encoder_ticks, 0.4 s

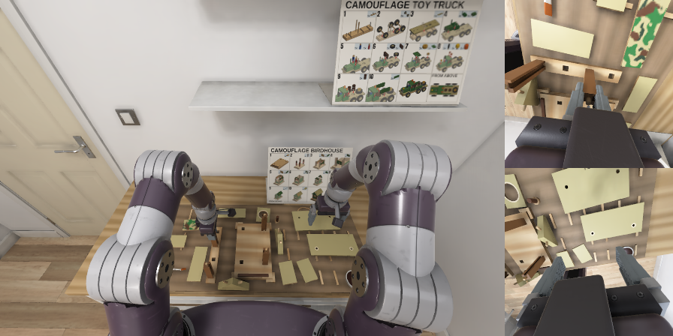R joints 11 21 19 106 0 34 -11, 421 -258 220, 0 0 -100, 0 -100 0, 94. L joints -3 29 32 100 0 19 94, 415 169 121, 0 0 -100, 100 0 0, 21. Torso joints 780. Base. Camera 26 1 861, 73 1 -69, 2 -100 0
2172,2287,2266,3255,2048,2430,1924,94,2011,2376,2409,3191,2042,2260,3117,21,780,0,0,2048

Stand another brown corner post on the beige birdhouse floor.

2172,2287,2266,3255,2048,2430,1924,94,1996,2329,2377,3204,2043,2327,3059,0,780,0,0,2048
